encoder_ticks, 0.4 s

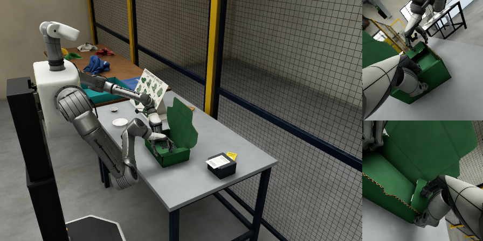R joints 21 17 -62 107 -23 -95 63, 527 -65 80, 16 -26 -95, 98 -3 17, 64, tips 12 10 134, 25 91 135, 7 91 135, -11 43 71. L joints 37 48 -53 94 100 -49 -62, 570 162 48, 2 -21 -98, -2 98 -21, 4, tips 17 -43 133, 24 -64 134, 6 -63 136, -11 -47 63. Torso joints 821. Base. Camera -28 -1387 1063, 39 79 -48, 90 -44 2
2287,2237,1341,3260,1784,962,2763,64,12,10,134,25,91,135,7,91,135,-11,43,71,2465,2598,1440,3116,3191,1486,1344,4,17,-43,133,24,-64,134,6,-63,136,-11,-47,63,821,0,0,2048

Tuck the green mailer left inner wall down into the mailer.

2248,2406,1379,3386,1869,1174,2736,77,11,6,134,25,97,135,7,101,137,-11,43,71,2455,2593,1441,3108,3189,1499,1346,0,20,-70,121,23,-55,130,6,-48,128,-11,-47,61,822,0,0,2048
